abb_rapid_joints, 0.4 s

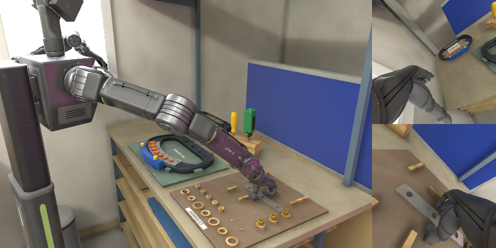R joints 67 70 -112 60 113 -12 -7, 494 -586 7, 0 -1 -100, 97 -22 0, 23, tips 13 15 90, 13 64 91, 5 36 62, -8 34 55, -18 33 50. L joints -67 79 94 128 86 -80 27, 383 400 368, 1 0 -100, -100 0 -1, 81, tips 13 10 103, 18 -89 104, 3 -90 105, -11 -90 102, -24 -88 86. Torso joints 771. Base. Camera -292 -1077 609, 62 71 -33, 75 -66 -2
T_ROB_R: MoveAbsJ [66.6,69.8,-111.5,59.6,113.0,-11.8,-7.3], vmax, fine, tool0;
T_ROB_R: g_MoveTo 23.2;
T_ROB_R: Set_thumb [13.1,14.6,90.2];
T_ROB_R: Set_index [13.4,64.3,91.2];
T_ROB_R: Set_middle [5.1,36.5,62.4];
T_ROB_R: Set_ring [-8.2,33.9,55.3];
T_ROB_R: Set_little [-18.3,33.1,50.0];
T_ROB_L: MoveAbsJ [-67.2,78.5,94.4,127.9,86.3,-80.4,26.9], vmax, fine, tool0;
T_ROB_L: g_MoveTo 80.6;
T_ROB_L: Set_thumb [12.7,10.4,103.3];
T_ROB_L: Set_index [17.7,-89.1,104.2];
T_ROB_L: Set_middle [3.3,-89.5,105.2];
T_ROB_L: Set_ring [-10.5,-90.1,102.1];
T_ROB_L: Set_little [-23.6,-87.9,85.7];
Set_torso [771.1];
Set_base [0.0,0.0,0.0];

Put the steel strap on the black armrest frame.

T_ROB_R: MoveAbsJ [66.5,69.8,-111.5,59.6,113.0,-11.8,-7.4], vmax, fine, tool0;
T_ROB_R: g_MoveTo 15.9;
T_ROB_R: Set_thumb [14.1,18.4,90.3];
T_ROB_R: Set_index [14.0,57.1,91.6];
T_ROB_R: Set_middle [5.1,36.5,62.5];
T_ROB_R: Set_ring [-8.2,33.9,55.4];
T_ROB_R: Set_little [-18.2,33.1,50.1];
Set_base [-0.2,0.1,0.0];
